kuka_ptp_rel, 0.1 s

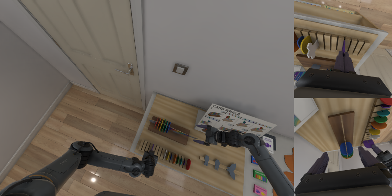R joints -6 55 -18 90 -58 2 8, 348 -323 223, 15 60 -79, -97 24 0, 94. L joints 20 16 -107 88 13 -68 81, 186 -28 102, 34 -7 -94, 24 97 1, 6. Torso joints 772. Base. Camera 218 8 1041, 39 5 -92, 13 -99 0

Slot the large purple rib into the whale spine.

L: GRIP(0.0)
